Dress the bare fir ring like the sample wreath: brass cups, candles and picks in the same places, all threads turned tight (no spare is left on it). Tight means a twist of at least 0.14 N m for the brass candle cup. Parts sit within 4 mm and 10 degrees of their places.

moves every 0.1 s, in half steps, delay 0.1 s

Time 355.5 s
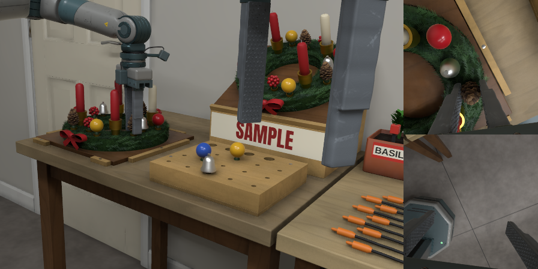C516 R522527340500600500538500408128e476444269 L459577524500600500556500417043e382492556

hold
L498490499
L501478498
L504452502e501480498
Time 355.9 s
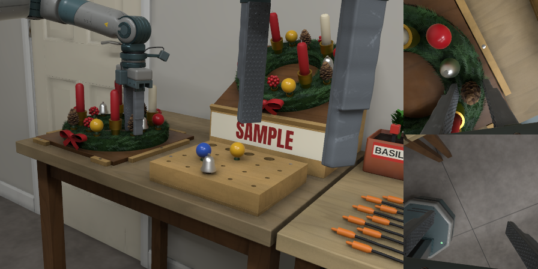C516 R522527340500600500538500408128e476444269 L458577524500600500556500417044e382492556

L507420503e502468496
L520392509e507456494
L535374516e522448490
L558374526500500500540e543448487
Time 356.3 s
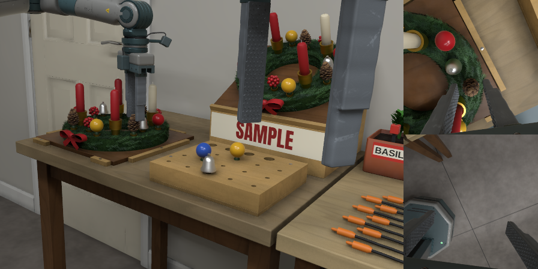C516 R522527340500600500538500408128e476444269 L460566525500600500556500417044e381489555

L583386539499500502540e565446481
L603398548499500502540
L616406554500500500540
L620410554500500500539
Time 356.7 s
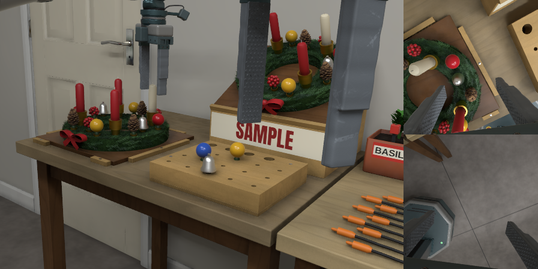C516 R522527340500600500538500408128e476444269 L475547532499600500556500417119e393479552

L620410554
L616414554e611460453
L609420551e606462449
L592432544
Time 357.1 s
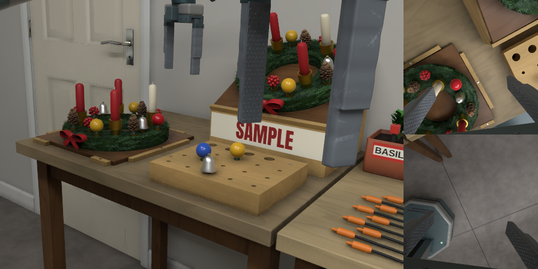C516 R522527340500600500538500408128e476444269 L491535540499600499556500417128e405475548

L569450533
L543468521
L521482512
hold
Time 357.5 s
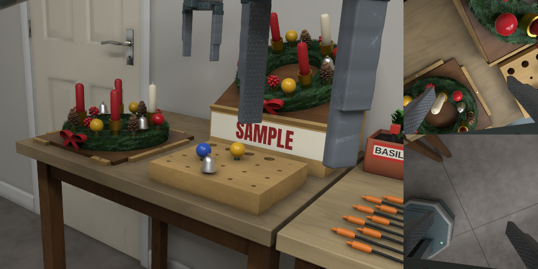C516 R522527340500600500538500408128e476444269 L502528545499600499556500417128e418470541

hold
L500498500501500498500
hold
hold
